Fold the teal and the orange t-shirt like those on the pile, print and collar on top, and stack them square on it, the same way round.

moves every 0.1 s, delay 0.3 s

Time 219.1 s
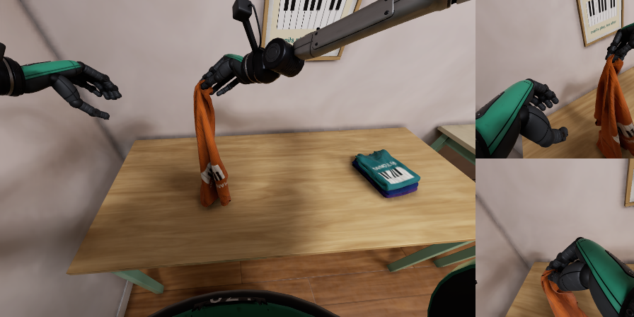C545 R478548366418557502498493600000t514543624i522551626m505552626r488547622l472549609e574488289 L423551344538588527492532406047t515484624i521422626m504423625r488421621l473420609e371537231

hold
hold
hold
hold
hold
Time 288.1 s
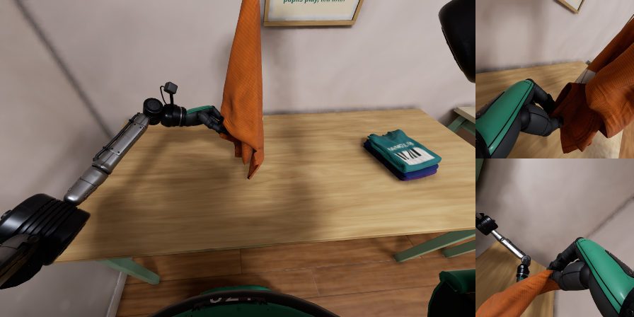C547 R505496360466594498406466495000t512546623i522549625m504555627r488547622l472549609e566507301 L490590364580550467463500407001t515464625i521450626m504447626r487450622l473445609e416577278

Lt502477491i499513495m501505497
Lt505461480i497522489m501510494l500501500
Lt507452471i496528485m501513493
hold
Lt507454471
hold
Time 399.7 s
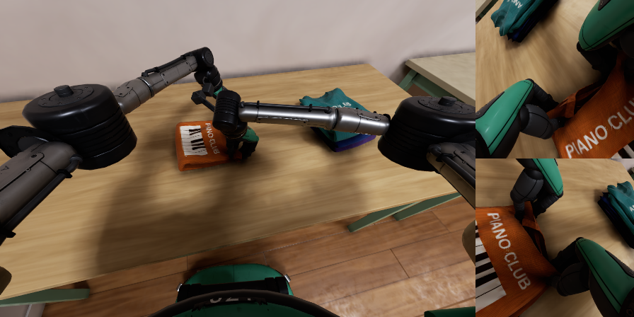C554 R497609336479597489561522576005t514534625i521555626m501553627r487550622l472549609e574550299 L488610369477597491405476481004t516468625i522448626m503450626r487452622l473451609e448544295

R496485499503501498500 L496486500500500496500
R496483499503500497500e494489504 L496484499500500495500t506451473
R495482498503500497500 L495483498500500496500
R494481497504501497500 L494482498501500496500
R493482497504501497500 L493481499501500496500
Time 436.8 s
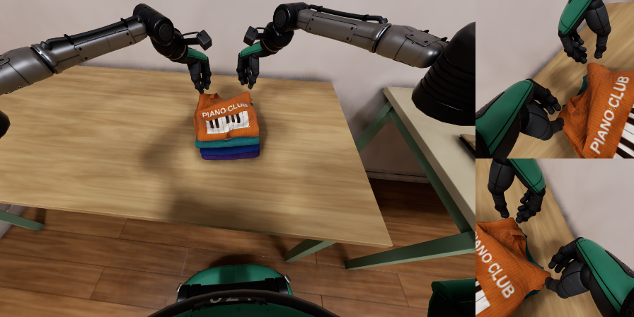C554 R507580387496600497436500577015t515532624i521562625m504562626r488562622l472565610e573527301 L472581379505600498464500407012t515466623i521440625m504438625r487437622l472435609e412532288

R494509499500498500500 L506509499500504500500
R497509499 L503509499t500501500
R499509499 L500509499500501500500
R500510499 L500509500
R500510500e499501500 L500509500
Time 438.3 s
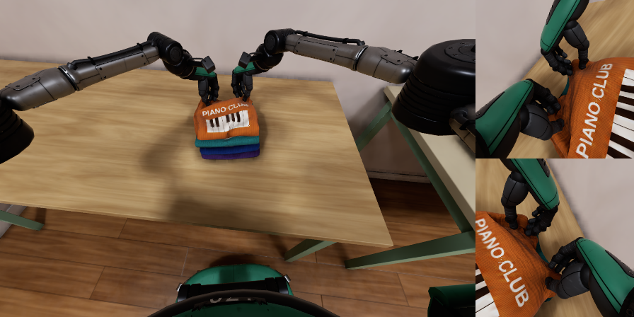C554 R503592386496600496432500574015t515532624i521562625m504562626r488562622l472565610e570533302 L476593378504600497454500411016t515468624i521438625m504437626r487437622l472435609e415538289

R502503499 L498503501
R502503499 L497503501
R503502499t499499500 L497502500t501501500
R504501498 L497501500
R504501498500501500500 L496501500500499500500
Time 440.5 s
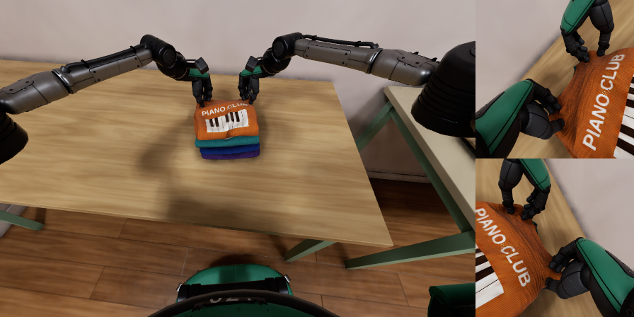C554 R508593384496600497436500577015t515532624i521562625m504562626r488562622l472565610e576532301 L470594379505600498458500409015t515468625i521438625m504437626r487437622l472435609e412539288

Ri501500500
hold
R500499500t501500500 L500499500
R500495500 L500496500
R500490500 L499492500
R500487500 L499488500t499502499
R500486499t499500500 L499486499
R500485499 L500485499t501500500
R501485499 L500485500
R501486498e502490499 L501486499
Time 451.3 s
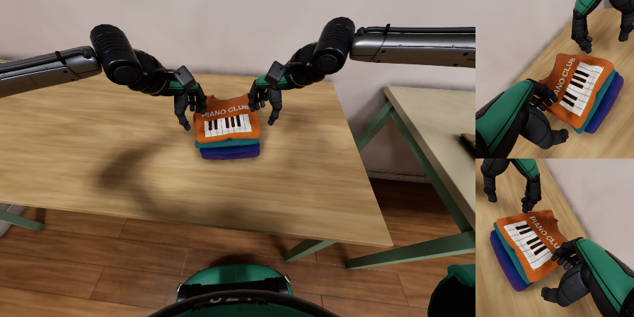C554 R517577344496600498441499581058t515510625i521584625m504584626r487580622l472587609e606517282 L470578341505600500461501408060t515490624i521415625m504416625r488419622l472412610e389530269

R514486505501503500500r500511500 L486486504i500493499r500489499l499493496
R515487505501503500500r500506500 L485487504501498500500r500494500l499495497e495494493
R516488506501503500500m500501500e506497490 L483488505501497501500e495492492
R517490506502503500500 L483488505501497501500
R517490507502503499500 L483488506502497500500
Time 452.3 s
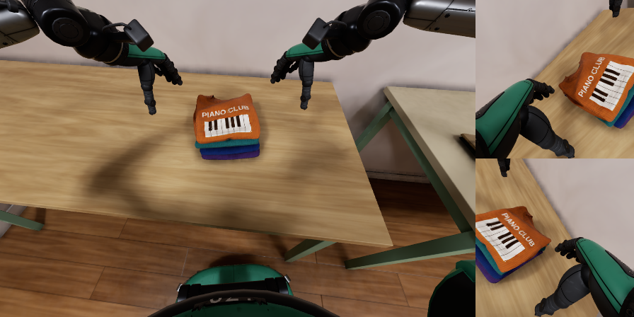C554 R533563350496600504451494587096t515488623i522605624m504607625r487607622l472601604e613516273 L453565346504600505470506405096t515512623i521394624m504394625r488393622l472399604e383526262

R517496508 L482494507501498501500
R516497508501502499500 L484495506501498501500
R515498508501502499500 L485496506501498500500
R513498506501502500500 L487497505501499500500
R508499503 L492499503501499500500
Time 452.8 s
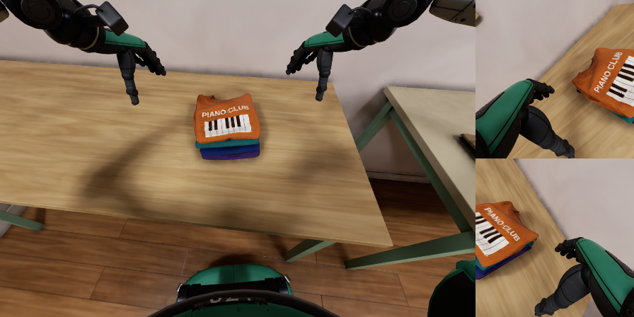C554 R543560355496600507455492589096t516488623i522605624m504607625r487607622l472601604e616518270 L443561350502600507473507404096t515512623i521394624m504394625r488393622l472399604e381526259

R502500501500501500500
R500500500
hold
hold
hold
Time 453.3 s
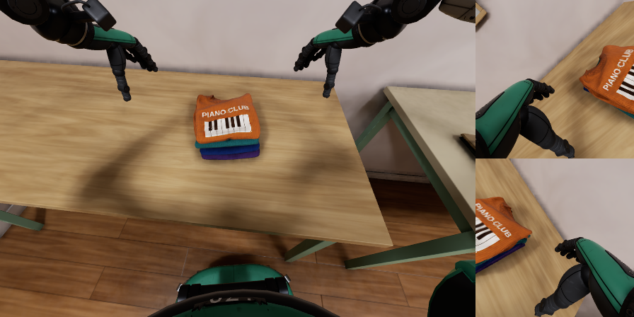C554 R547560357496600508457491590096t516488623i522605624m504607625r487607622l472601604e616519269 L439560352502600508475509404096t515512623i521394624m504394625r488393622l472399604e381526257

hold
hold
hold
hold
Rl500503498
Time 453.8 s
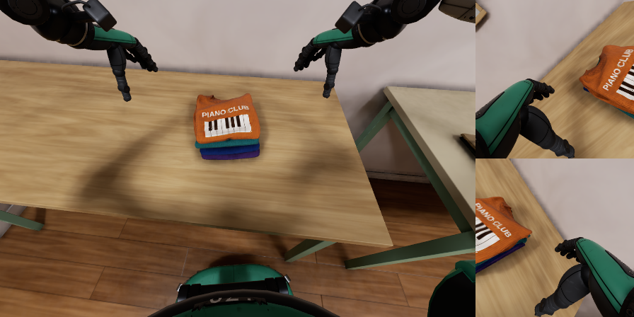C554 R547560357496600508457491590096t516488623i522605624m504607625r487607622l472601604e616519269 L439560352502600508475509404096t515512623i521394624m504394625r488393622l472399604e381526257

hold
hold
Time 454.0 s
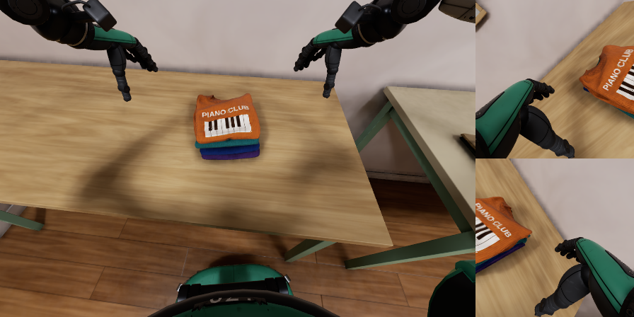C554 R547560357496600508457491590096t516488623i522605624m504607625r487607622l472601604e616519269 L439560352502600508475509404096t515512623i521394624m504394625r488393622l472399604e381526257

hold
hold
hold
hold
hold
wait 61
done
